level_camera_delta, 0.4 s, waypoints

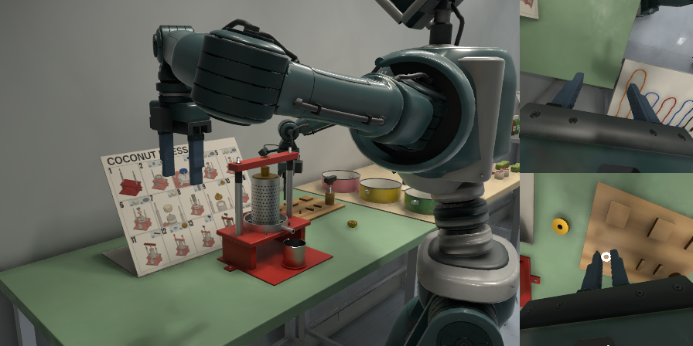R 87 412 1396, 0 100 0, 21 0 98, 14. L -133 183 755, 0 100 0, 70 0 -71, 70. Base. Camera 485, 0 24 97, 100 0 0

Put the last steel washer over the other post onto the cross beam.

R495370402500450500497 L500500500 B500500500
